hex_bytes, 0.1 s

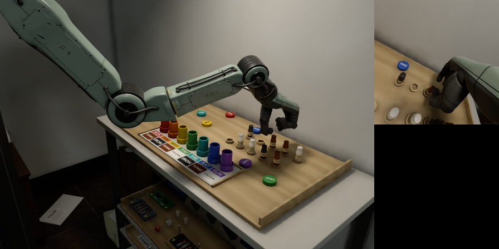R 282 454 902, 4 100 3, 88 -5 47, 11, tips 22 35 128, 23 78 130, 7 53 90, -14 49 80. Base. Camera 528, 0 43 91, 100 0 0

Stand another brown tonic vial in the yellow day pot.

8077FE826800800800E9A8008138008007ED801800800800800800800800800800
